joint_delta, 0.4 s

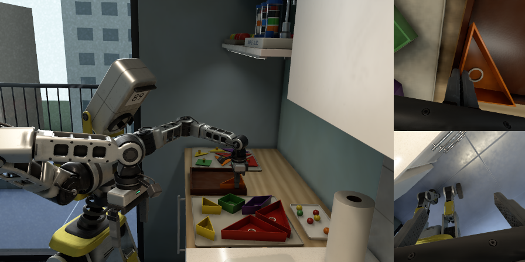R joints -9 130 29 125 -48 80 -136, 312 -254 235, 0 0 -100, 0 -100 0, 110. L joints 103 85 -109 96 -92 86 36, 374 497 50, -2 5 -100, -42 90 6, 2. Torso joints 421. Base. Camera 736 -854 697, -37 89 -27, 92 39 2

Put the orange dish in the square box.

L496499498499500495505512 B500500500
